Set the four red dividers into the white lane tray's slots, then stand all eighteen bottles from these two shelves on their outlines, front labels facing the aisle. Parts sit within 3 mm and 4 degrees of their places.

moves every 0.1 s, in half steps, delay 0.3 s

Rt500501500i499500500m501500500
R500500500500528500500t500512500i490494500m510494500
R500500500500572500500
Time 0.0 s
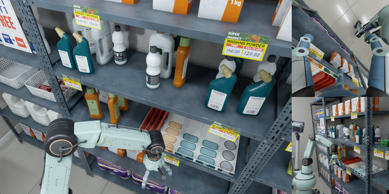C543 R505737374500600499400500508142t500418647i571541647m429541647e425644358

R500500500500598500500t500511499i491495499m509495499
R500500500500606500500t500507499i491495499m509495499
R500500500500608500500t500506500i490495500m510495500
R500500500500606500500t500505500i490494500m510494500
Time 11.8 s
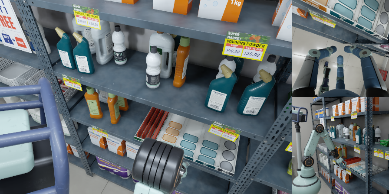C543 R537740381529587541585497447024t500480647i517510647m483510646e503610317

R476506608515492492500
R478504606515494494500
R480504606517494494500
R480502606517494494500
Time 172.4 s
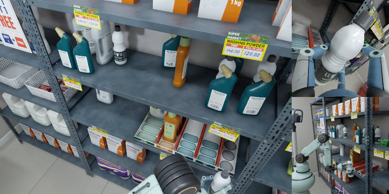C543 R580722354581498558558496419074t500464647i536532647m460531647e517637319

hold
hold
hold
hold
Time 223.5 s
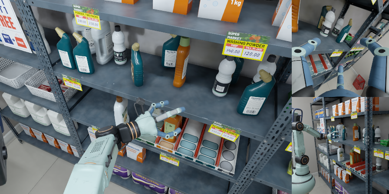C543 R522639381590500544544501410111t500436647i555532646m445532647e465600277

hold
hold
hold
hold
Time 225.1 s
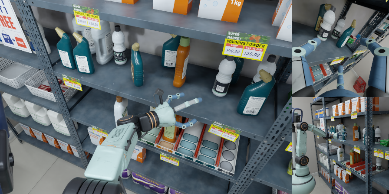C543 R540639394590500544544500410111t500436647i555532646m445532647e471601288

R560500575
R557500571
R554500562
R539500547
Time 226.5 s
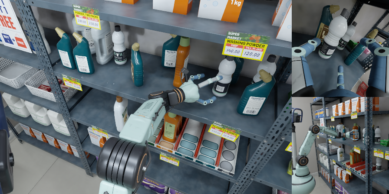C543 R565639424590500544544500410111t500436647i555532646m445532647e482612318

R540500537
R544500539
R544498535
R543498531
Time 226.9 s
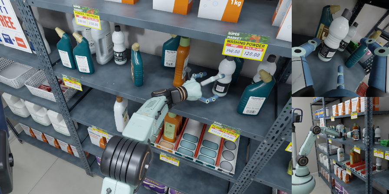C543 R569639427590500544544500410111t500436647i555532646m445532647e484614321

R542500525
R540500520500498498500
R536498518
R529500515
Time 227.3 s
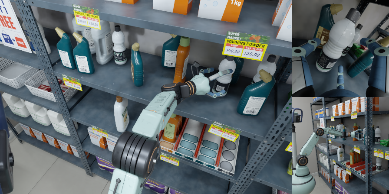C543 R579638435590500544544500410111t500436647i555532646m445532647e489620329

R515500508
hold
hold
hold
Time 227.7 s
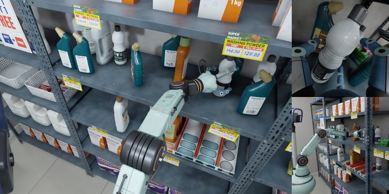C543 R586638438590499544544500410111t500436647i555532646m445532647e494625333

Rt500511500i490495500m508495500
Rt500530500i481489500m519488500
R500500500t500529500m518489500
Rt500520499
Rt500528494i489492499m513490499
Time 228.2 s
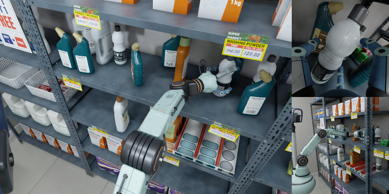C543 R586638438590499544544500410108t500438647i553531646m446532647e494626333

Rt500531492i488490499m514488498
Rt500532491
Rt500532490i490488500m512487499
Rt500532489m511486499
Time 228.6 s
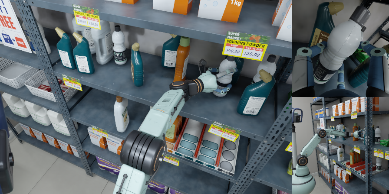C543 R586638439590499544544500410079t500456648i542527647m459527647e494626333

Ri491486499m510486499
hold
hold
R502498500
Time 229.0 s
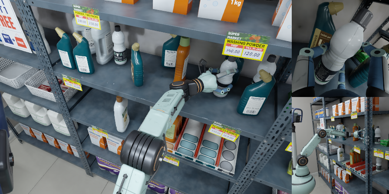C543 R586638438590499544544500410077t500463648i541531647m459531647e494626333

R500494500
R498488500498500498500
R496480502
R496472502500500496500
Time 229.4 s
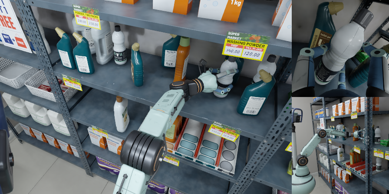C543 R586638438590499544544500410077t500464648i541532647m459532647e494626333

R494470501499500494500
R496478500
hold
hold
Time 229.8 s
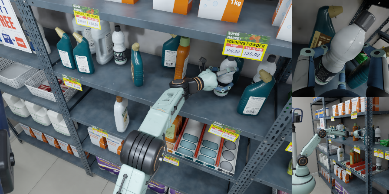C543 R586636439590499544544498410075t500465647i539533647m460532647e494625333

hold
R492496495500492500500
R485496490500482500500
R480496482500474500500
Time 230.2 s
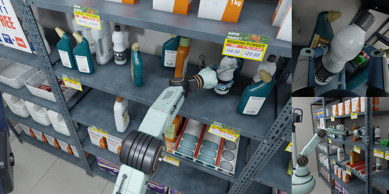C543 R585633439590497544544497410075t500465647i539533647m460532647e493625333

R476496479500468500500
R474496479500466500500
R472498481500466502500
R476498483500470502500
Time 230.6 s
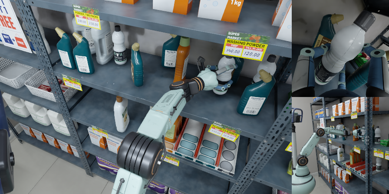C543 R582632438584497555555496416075t500465647i539533647m460532647e492620327

R480498484498472500500
R481498486498474500500
R483496486500476500500
R481496486500476500500
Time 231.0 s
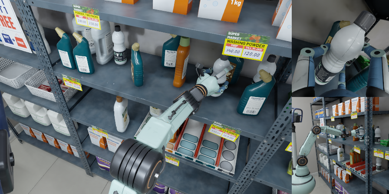C543 R576633434568498574574496432075t500465647i539533647m460532647e490613316

R479496488500474500500
R479496486500470500500
R478496483500468500500
R474498483500466500500
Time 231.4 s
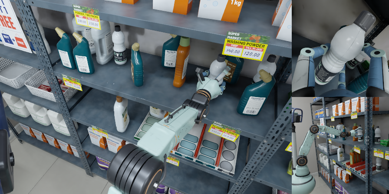C543 R572633431553498585585495447075t500465647i539533647m460532647e490610310

R472498483500464500500
R472496483498462500500
R472496481498460500500
R472498481500462500500
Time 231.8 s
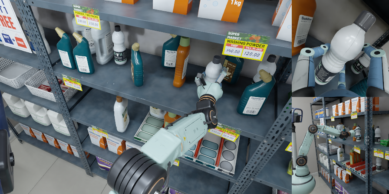C543 R566633428532499595595495468075t500465647i539533647m460532647e491609306

R474496483500462500500
R472496483500460500500
R474496483500462498500
R474496483500462498500
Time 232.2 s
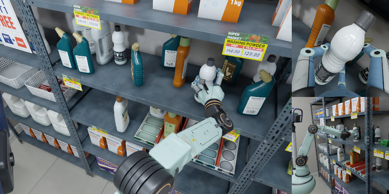C543 R559633424505500600600495496075t500465647i539533647m460532647e495610305

R473494485500464500500
R479498488502472500500
R487504491502480500500
R492512495502488500500
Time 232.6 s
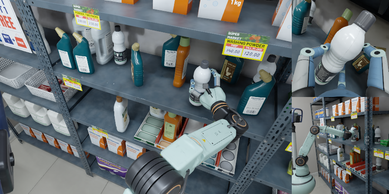C543 R552633420476502597597495524075t500465647i539533647m460532647e501613307

R496518500
R498522500
R498520500
R500512500
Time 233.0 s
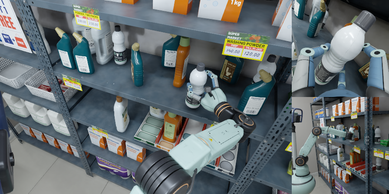C543 R549635418461501592592495539075t500465647i539533647m460532647e506616309

hold
hold
hold
hold
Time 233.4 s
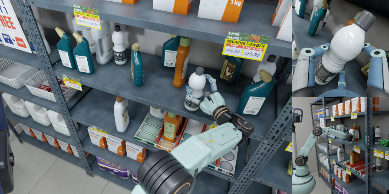C543 R548639418461501592592495539075t500465647i539533647m460532647e507616310

hold
hold
Rt500476499i514508500m488507500
Rt500472499
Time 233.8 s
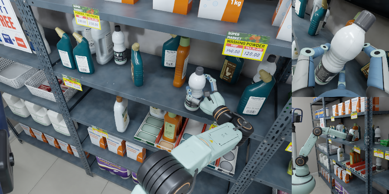C543 R548639418461501592592495539075t500465647i539533647m460532647e507617310

Rt500469499i517510498m485509499
Rt500482498i513506499m489505500
Rt500501499i510501500m491501500
R500502500t500509500i508497501m491499500
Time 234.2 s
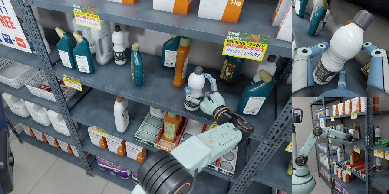C543 R548639418461501592592495539096t500450647i547537648m453535648e507617310

Rt500510501i507498501m491499500
Rt500506501i507500500m492501500
Rt500503500m493501499
Rt500503500i503500499
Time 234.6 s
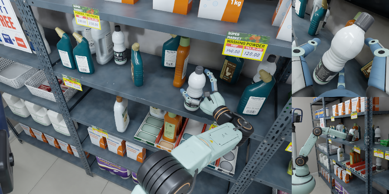C543 R548639418461501592592495539121t500439646i562541647m441539648e507617310

hold
Rt500502500
R502500496
R512498479t500501499
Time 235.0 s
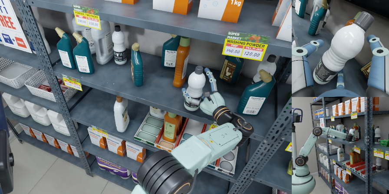C543 R548639418461501592592495539126t500446647i568541647m432540647e507617310

R522498460
R528500445498502500500
R525500440498506502500t500501500
R509498453500514502500
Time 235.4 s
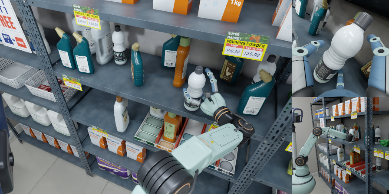C543 R549639417461501592592495539126t500447647i569540647m431540647e507616309

R495498469500522502500
R484498482500530500500
R477500489500534500500
R475500493498534500500
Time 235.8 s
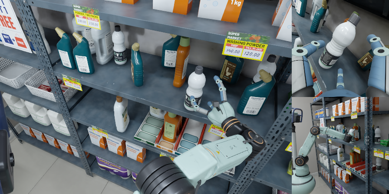C543 R554639405466501594594496534125t500449646i569540646m431540647e505613303

R474500497498534500500
R474500499500536500500
R474502499500536500500
R472500499500536500500
